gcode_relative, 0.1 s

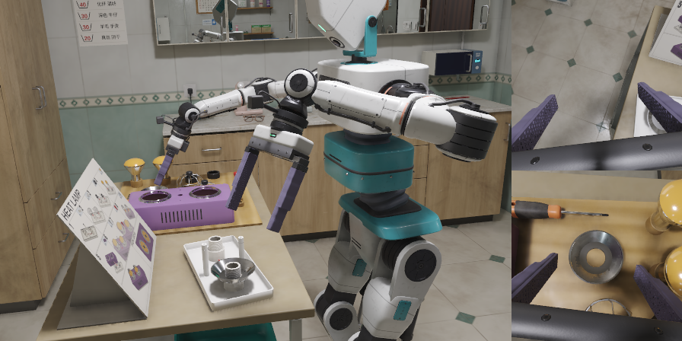R 605 -491 84, 45 -11 -88, -24 -97 0, 122. L 490 403 269, 47 17 -87, 34 -94 0, 128. Base. Camera 697 1232 625, -24 -92 -30, -96 26 -4

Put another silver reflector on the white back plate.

T1 G91 G1 X5.5 Y-0.5 Z-9.0 A-0.2 B-0.3 C-0.3 S121.6
